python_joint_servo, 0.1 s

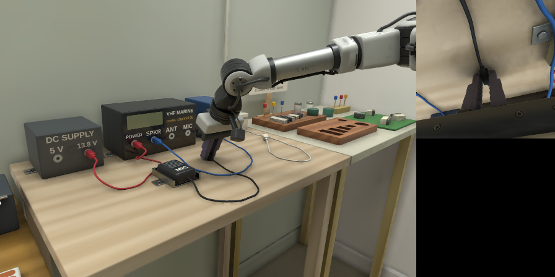R joints 71 100 -100 118 -108 63 -119, 752 -111 17, 42 -5 -91, 13 99 0, 12. Torso joints 615. Camera 237 387 277, 69 -66 -29, -69 -72 3
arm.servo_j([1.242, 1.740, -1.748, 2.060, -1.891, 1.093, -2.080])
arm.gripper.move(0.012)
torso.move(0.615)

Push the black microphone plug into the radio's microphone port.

arm.servo_j([1.243, 1.744, -1.743, 2.061, -1.885, 1.094, -2.081])
arm.gripper.move(0.000)
